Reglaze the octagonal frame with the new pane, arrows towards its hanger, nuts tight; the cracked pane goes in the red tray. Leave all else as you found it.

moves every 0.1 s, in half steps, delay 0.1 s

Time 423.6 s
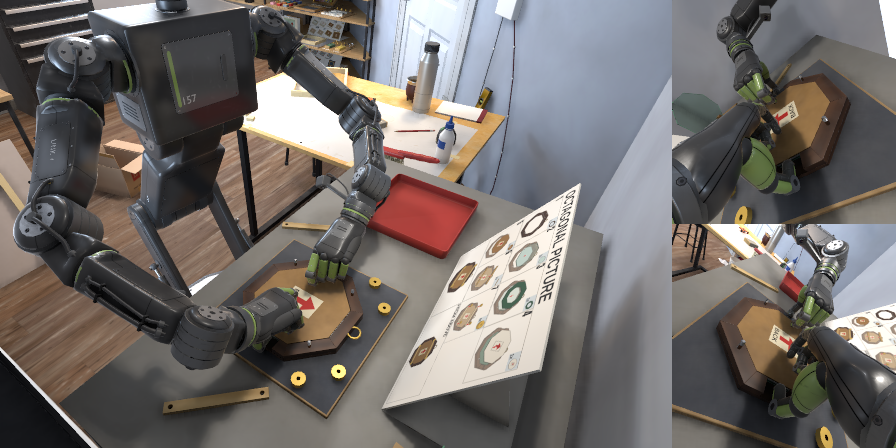C540 R478654358514597521557475578026t516519607i516575608m506544574r490541566l479539559e397601364 L498653388487597479551525582026t516482606i516424608m506456574r490460566l478461560e518609491

R500504504 L498502500
R501500506 L498500500
R503500510 L496500498
R505500511 L495500493
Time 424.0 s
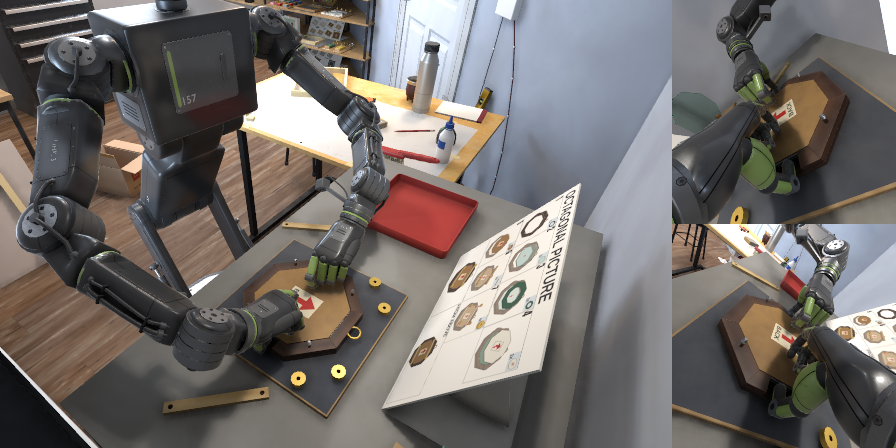C540 R478655359514597521557475578026t516519606i516575608m506544574r490541566l479539559e397602364 L498654387487597479551525582026t516482606i516424608m506456574r490460566l478461560e517610491

R505500511 L493500493
R503498510 L494498495
R503496508 L494496497
R503490508 L496490500
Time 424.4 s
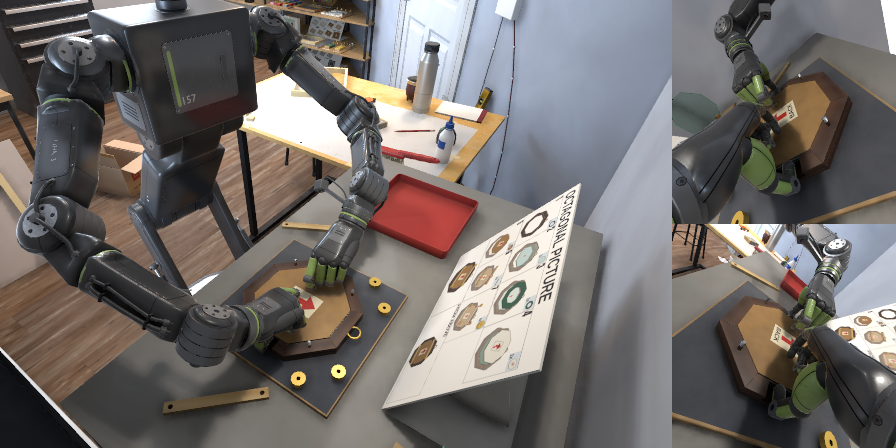C540 R478655360514597521557475578027t516517607i516575608m506544574r490541566l479539559e397602365 L497654386487597479551525583027t516483607i516424608m506456574r490460566l478461560e517610490

R503480508 L496482500
R501468506 L496468500t500497499
R501460506t500502499 L494458499
R501458508 L496456502t499497499
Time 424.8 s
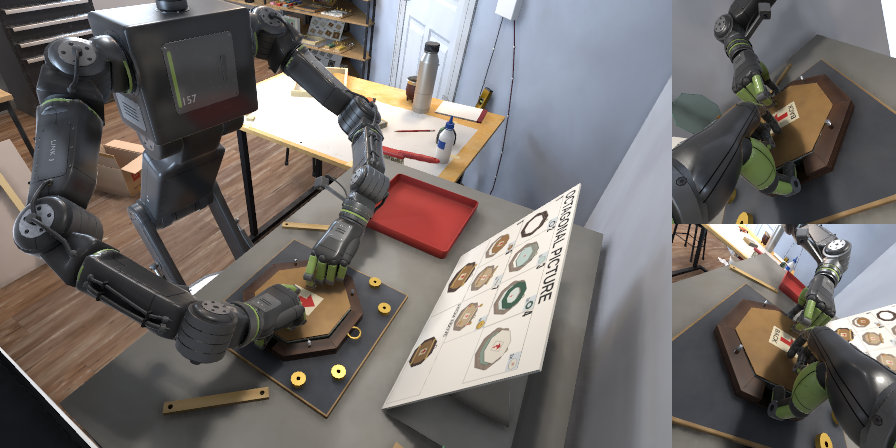C540 R478652360514597521557475578028t516517607i516575608m506544574r490541566l479539559e396601364 L497651386487597479551525583028t517483607i516424608m506456574r490460566l478461560e518609490

R501460508t500503498 L496458500t499497499
R503472506 L496472500
Rt500504498 Lt500496499
L496494500t500496498
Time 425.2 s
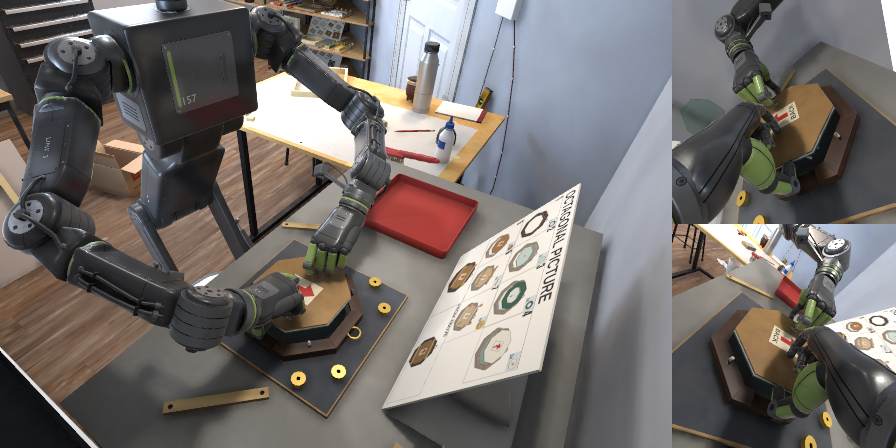C540 R478646360514597521557475578028t517517607i516575608m506544574r490541566l479539559e395599363 L497645386487597479551525583028t516483607i516424608m506456574r490460566l478461560e519606490

R503494508
hold
Rt499503498 Lt499496498
hold
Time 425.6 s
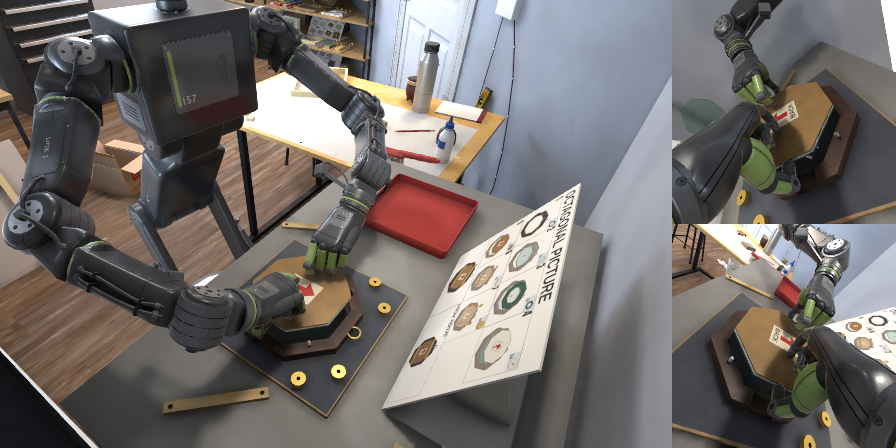C540 R478645360514597521557475578027t517518607i516575608m506544574r490541566l479539559e395599363 L497644386487597479551525583027t517482607i516424608m506456574r490460566l478461560e519606490

R502496522e494496499 L495494512
R499496542500502500500 L493494529498504500500
R495494566500504500500 L490494551498506500500
R491494584500506498500 L489492569498506502500
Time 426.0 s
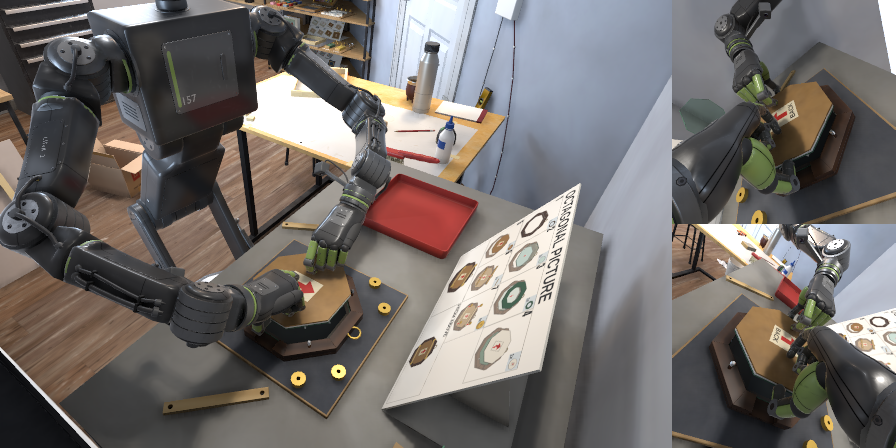C540 R478645363514597521558475578027t517518607i516575608m506544574r490541566l479539559e393598362 L497644389487597479552524582026t516482606i516424608m506456574r490460566l478461560e520606493

R492494596502508498500t500504498 L487492579500508502500
R491496600502508498500 L487496583500510502500
R491496604502508498500 L489496585500510502500
R489496601502506500500 L489496583500508502500
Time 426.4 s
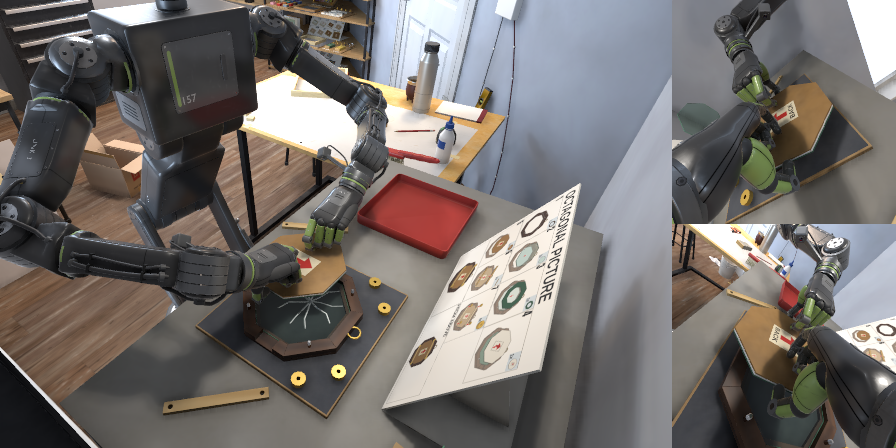C540 R476645380515597520562475575026t517518607i516575608m506544574r490541566l479539559e383601363 L496644405486597480556525579026t516482607i516424608m506456574r490460566l478461560e523607508

R489496601502506500500t499503498 L487496583500508500500e506486573
R489496603500508498500 L487496585500510500500
R491498604500508498500e494504503 L487498585500510502500
R489502599502508498500t498503498 L485504583500508502500
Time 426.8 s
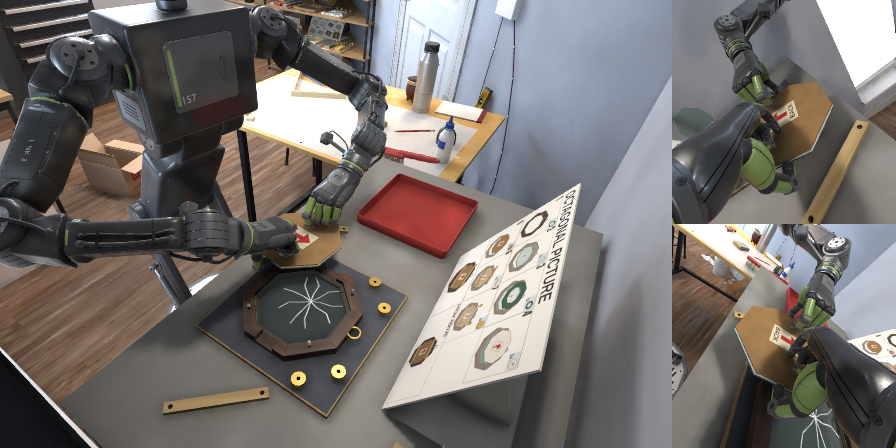C540 R473645400516597518566475571026t517518606i516575608m506544574r490541566l479539559e377603364 L496644424486597481560524576026t516482607i516424608m506456574r490460566l478461560e525604525

R493522580 L487524563500506502500
R496546556502502498500 L490546539500506502500
R499550530 L492550517
R500540514 L492540503
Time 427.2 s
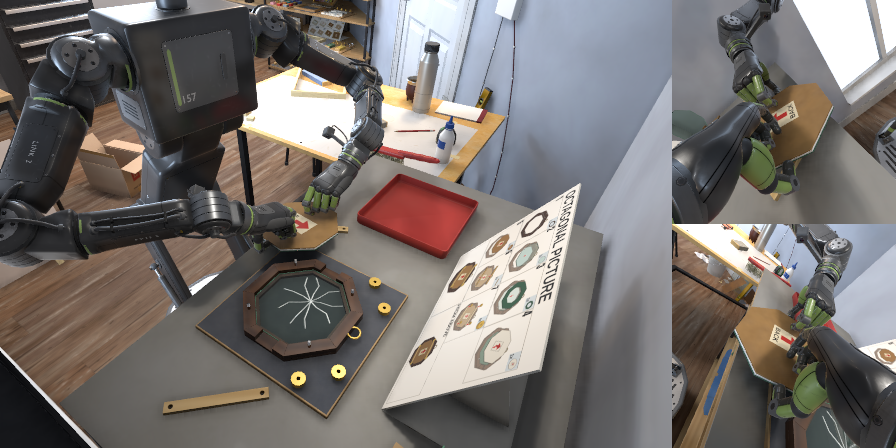C540 R471650415517597518569475568026t516518606i516575608m506544574r490541566l479539559e377606366 L495650438484597481563525573026t516482607i516424608m506456574r490460566l478461560e522603537

R503524506 L490524495
Lt500497498
L492498497498500500500
hold
